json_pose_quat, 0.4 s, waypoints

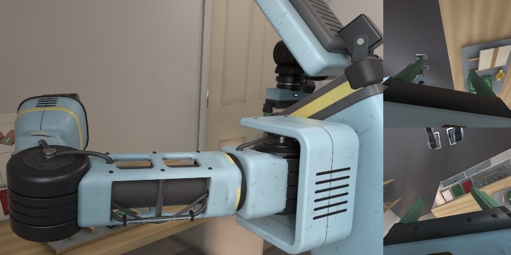R 363 -41 261, 0 0 -100, 0 100 0, 110. L 430 490 127, -1 -7 -100, 98 -18 0, 110. Base. Camera -336 661 450, 84 -51 -18, -51 -86 4
{"right": {"position": [0.363, -0.041, 0.261], "rotation": [0.000, -0.001, -1.000, 0.000], "gripper": 0.110}, "left": {"position": [0.430, 0.490, 0.127], "rotation": [0.023, 0.767, 0.641, -0.024], "gripper": 0.110}, "base": [0.000, 0.000, 0.000]}

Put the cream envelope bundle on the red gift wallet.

{"left": {"position": [0.443, 0.483, 0.132], "rotation": [-0.002, 0.829, 0.559, -0.002]}, "base": [0.001, -0.001, 0.001]}
